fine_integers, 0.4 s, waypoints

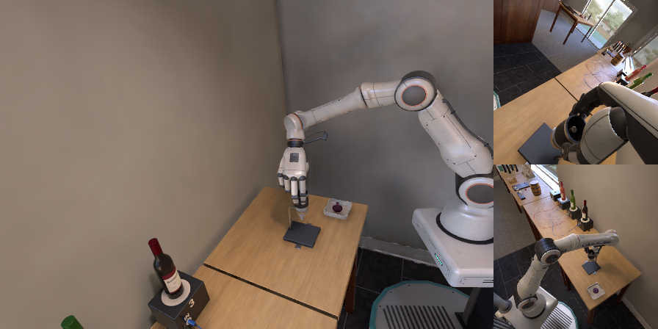R 607 -122 225, 1 0 -100, 18 98 0, 53, tips 21 28 177, 34 102 179, 9 103 178, -14 57 94, -30 56 84. Base. Camera 617 760 880, 18 -86 -48, -98 -12 -16
60687,-12159,22511,2765,31233,-24,5345,2116,2821,17678,3437,10244,17875,906,10348,17849,-1404,5707,9369,-3014,5551,8444,0,0,0

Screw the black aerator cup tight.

60686,-12170,22444,8783,30117,-32,3465,2414,6481,16666,3174,8298,17351,807,8598,17221,-1404,5757,9019,-2964,5551,8094,5,0,0
